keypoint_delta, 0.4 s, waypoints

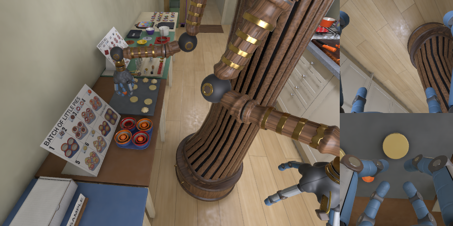R -314 751 938, 0 100 -1, -71 0 -70, 45, tips 0 -32 179, 32 0 179, 0 32 179, -32 -1 179. L 430 618 193, 0 100 0, -100 0 -10, 195, tips 0 110 179, 110 0 179, 0 -110 179, -110 0 179. Base. Camera 841, -1 72 70, 100 1 0

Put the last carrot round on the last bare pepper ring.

R457514577503500504496501498t500500500i500500500m500500500r500500500 L500500501500500499500499499 B500500500
